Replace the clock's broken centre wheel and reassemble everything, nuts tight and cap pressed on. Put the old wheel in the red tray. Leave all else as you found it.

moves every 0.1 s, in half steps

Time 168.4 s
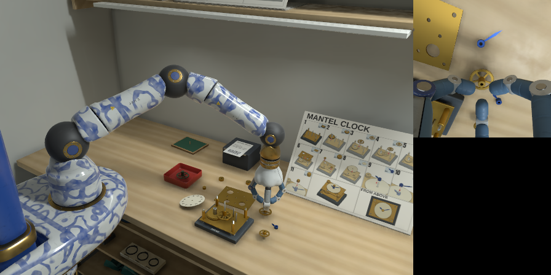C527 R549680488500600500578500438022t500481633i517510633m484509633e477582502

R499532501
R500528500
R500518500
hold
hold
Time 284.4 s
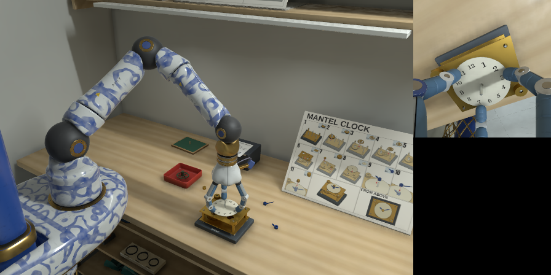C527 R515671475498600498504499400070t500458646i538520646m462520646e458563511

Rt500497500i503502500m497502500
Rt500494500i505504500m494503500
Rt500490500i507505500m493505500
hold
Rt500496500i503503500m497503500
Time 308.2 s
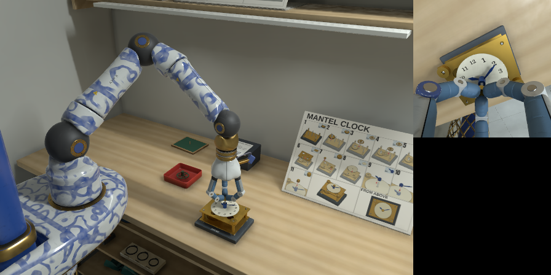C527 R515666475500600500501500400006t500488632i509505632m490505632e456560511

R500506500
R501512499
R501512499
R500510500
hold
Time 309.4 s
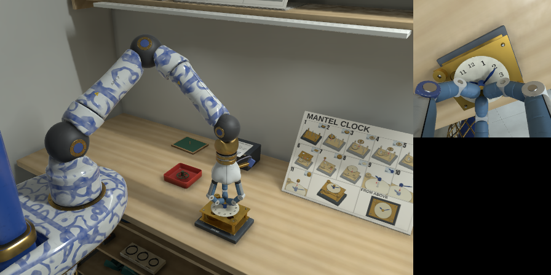C527 R515669475500600500501500400007t500488631i509505631m489505631e457562511

hold
hold
R500506500
R500502500
R500498500
R500496500
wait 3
R500500500
hold
hold
Ri499499499m502499499
Rt500500499i499500500m501500500
Rt500499500i501501500m499501500
Rt500498500i502501500m498501500
Rt500497500i503502500m497502500
Rt500496500i503502500m496502500
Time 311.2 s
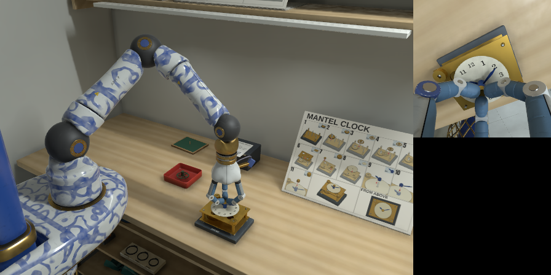C527 R515669475500600500501500400008t500488631i511506632m489505631e457562511

Rt500488501i509505500m490506501
Rt500480502i513507501m483511502
R500496503t500472504i516509503m475517504
Rt500467510i516510509m478514510
Rt500474514i515509513m485509514
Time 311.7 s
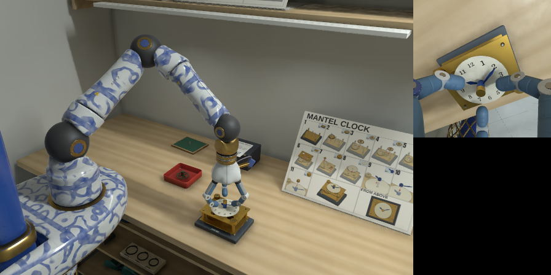C527 R515669475500600500501500400056t500461635i528516636m468519635e457562511

Rt500489511i513507510m490505511
Rt500499506i509505506m496502506
Rt500503502
hold
hold
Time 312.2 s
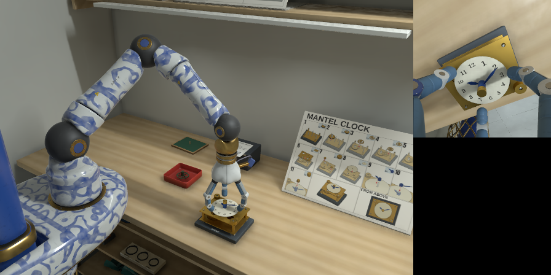C527 R515669475500600500501500400080t500452647i542524647m458524647e457562511

hold
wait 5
R500488500
R500468500
R500444500
R500424503e469472497
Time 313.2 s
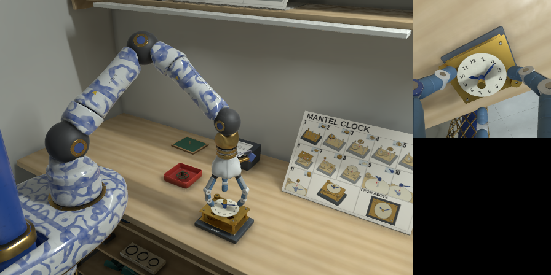C527 R515663475500600500501500400080t500452646i542524647m458524647e454558510

R503410503e465470496
R504406507e466470495
R506420508
R507442510
R506464508
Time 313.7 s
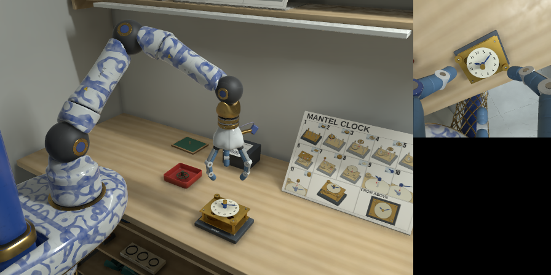C527 R516641477500600500501500400080t500452646i542524647m458524647e446551509

R501484504
hold
hold
hold
hold
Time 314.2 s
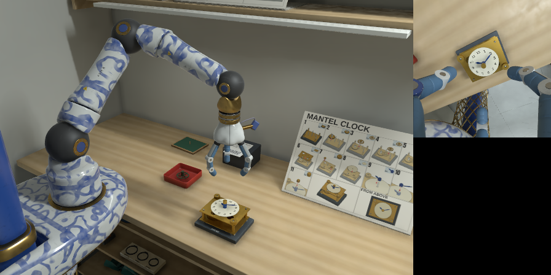C527 R516639478500600500501500400080t500452646i542524647m458524647e446551508

hold
hold
hold
hold
hold
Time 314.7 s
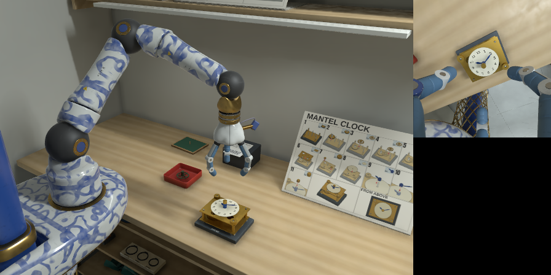C527 R516639478500600500501500400080t500452646i542524647m458524647e446551508

done
